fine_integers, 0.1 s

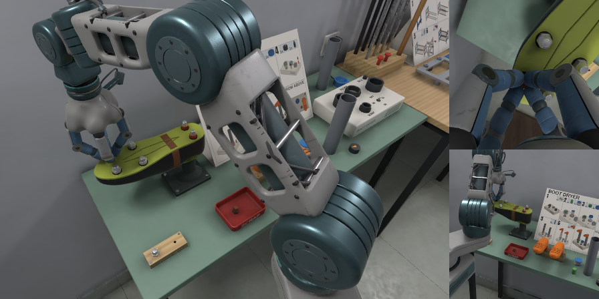R 648 75 191, 0 0 -100, -98 21 0, 7, tips 0 -13 157, 13 0 157, 0 13 157, -13 0 156. Base. Camera 123 151 677, 56 -43 -71, -59 -81 2
64789,7547,19063,19729,-24417,-16,673,0,-1284,15727,1260,0,15668,0,1290,15713,-1337,0,15648,0,0,0

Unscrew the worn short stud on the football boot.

64798,7559,19023,17289,-26201,-20,1285,0,-1685,15725,1659,0,15667,0,1693,15714,-1738,0,15649,-6,0,-1
